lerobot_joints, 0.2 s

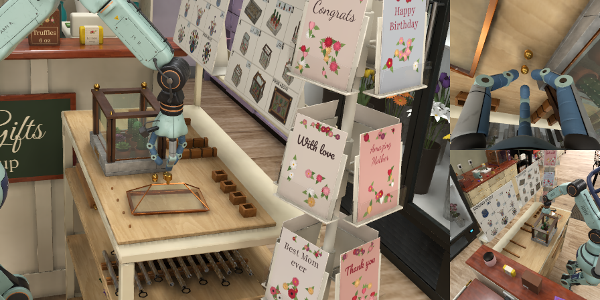R joints 21 31 97 12 47 -115, 471 -165 913, 1 10 -100, 7 99 10, 26, tips 0 -21 147, 18 10 147, -18 10 147. Torso joints 266. Base. Camera 8 -1712 1617, 35 86 -38, 94 -35 7
{"j1.pos": 21.4, "j2.pos": 30.6, "j3.pos": 96.7, "j4.pos": 11.5, "j5.pos": 47.3, "j6.pos": -115.1, "grip.pos": 18, "thumb_x.pos": 0.0, "thumb_y.pos": -20.9, "thumb_z.pos": 147.0, "index_x.pos": 18.0, "index_y.pos": 10.4, "index_z.pos": 146.7, "middle_x.pos": -18.1, "middle_y.pos": 10.2, "middle_z.pos": 146.5, "t1.pos": 266.2, "forward.pos": 0.0, "left.pos": 0.0, "turn_left.pos": 0.0}

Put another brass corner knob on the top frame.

{"j1.pos": 21.2, "j2.pos": 31.6, "j3.pos": 96.6, "j4.pos": 11.7, "j5.pos": 46.3, "j6.pos": -115.3, "grip.pos": 18, "thumb_x.pos": 0.0, "thumb_y.pos": -20.5, "thumb_z.pos": 146.5, "index_x.pos": 17.8, "index_y.pos": 10.1, "index_z.pos": 146.6, "middle_x.pos": -17.5, "middle_y.pos": 10.1, "middle_z.pos": 146.4, "t1.pos": 266.2, "forward.pos": -0.1, "left.pos": -0.2, "turn_left.pos": 0.0}
